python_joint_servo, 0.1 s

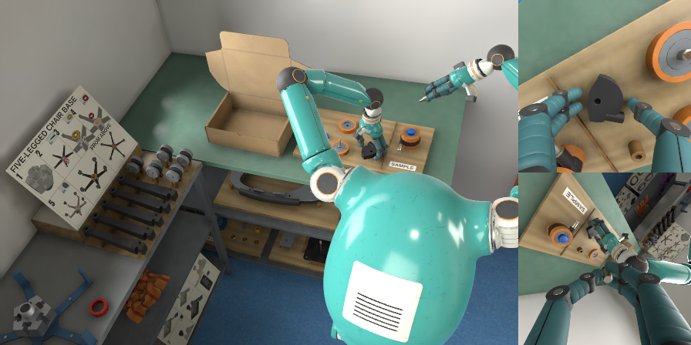R joints 123 51 -54 90 124 -72 -68, 477 79 289, -16 72 -68, -72 39 58, 1, tips 0 -10 145, 12 9 147, -12 8 147. L joints -17 139 39 120 -66 58 120, 421 250 37, -1 0 -100, 41 91 0, 64, tips 0 41 145, 12 -40 146, -12 -40 146. Torso joints 340. Base. Camera -856 -173 1431, 55 39 -74, 46 -88 -12
right.servo_j([2.139, 0.883, -0.945, 1.578, 2.161, -1.262, -1.193])
right.gripper.move(0.001)
right.move_thumb(0.000, -0.010, 0.145)
right.move_index(0.012, 0.009, 0.147)
right.move_middle(-0.012, 0.008, 0.147)
left.servo_j([-0.289, 2.430, 0.689, 2.096, -1.151, 1.013, 2.086])
left.gripper.move(0.064)
left.move_thumb(0.000, 0.041, 0.145)
left.move_index(0.012, -0.040, 0.146)
left.move_middle(-0.012, -0.040, 0.146)
torso.move(0.340)
base.move(0.000, 0.000, 0.000)

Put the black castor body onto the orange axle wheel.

right.gripper.move(0.000)
right.move_thumb(0.000, -0.006, 0.144)
right.move_index(0.012, 0.006, 0.146)
right.move_middle(-0.012, 0.005, 0.145)
left.servo_j([-0.288, 2.430, 0.688, 2.096, -1.151, 1.013, 2.086])
left.gripper.move(0.055)
left.move_thumb(0.000, 0.036, 0.145)
left.move_index(0.012, -0.035, 0.146)
left.move_middle(-0.012, -0.035, 0.146)
